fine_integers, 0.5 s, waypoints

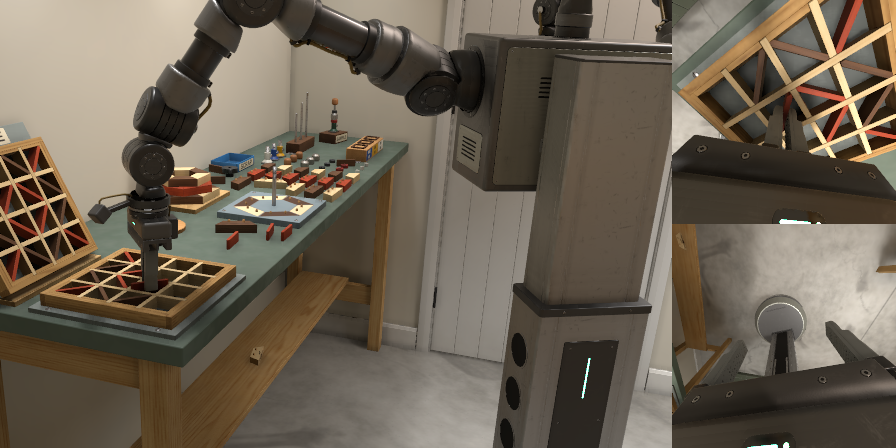R 367 -120 303, 0 0 -100, 0 -100 0, 110. L -45 760 39, -1 2 -100, 95 31 -1, 6. Base. Camera -1171 665 505, 93 -18 -30, -18 -98 5
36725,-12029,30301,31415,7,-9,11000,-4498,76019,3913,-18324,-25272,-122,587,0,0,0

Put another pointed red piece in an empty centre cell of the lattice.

36723,-12056,30302,31418,6,-6,11000,-4517,76063,2667,-18301,-25433,-40,0,-2,-2,2
